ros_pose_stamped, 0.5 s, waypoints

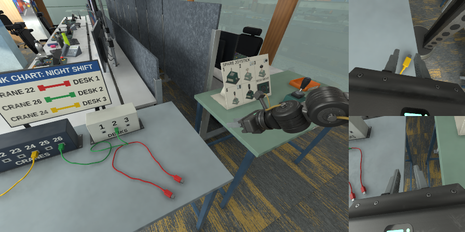R 562 -294 1038, 64 37 -67, 50 -86 0, 33. L 209 473 926, 3 -71 -71, -100 -4 0, 36. Base. Camera 135 -8 1454, 76 -7 -64, -10 -100 0
right_pose: {position: {x: 0.5622, y: -0.2936, z: 1.0383}, orientation: {x: -0.883, y: -0.237, z: -0.392, w: 0.107}}
right_gripper: {position: 0.0329}
left_pose: {position: {x: 0.2090, y: 0.4735, z: 0.9260}, orientation: {x: 0.667, y: -0.639, z: 0.276, w: 0.266}}
left_gripper: {position: 0.0359}
base: {forward: 0.0000, left: 0.0000, turn_left: 0.000}

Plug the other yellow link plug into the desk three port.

right_pose: {position: {x: 0.5619, y: -0.2932, z: 1.0387}, orientation: {x: -0.883, y: -0.237, z: -0.392, w: 0.107}}
left_pose: {position: {x: 0.1929, y: 0.4968, z: 0.9182}, orientation: {x: 0.677, y: -0.630, z: 0.279, w: 0.259}}
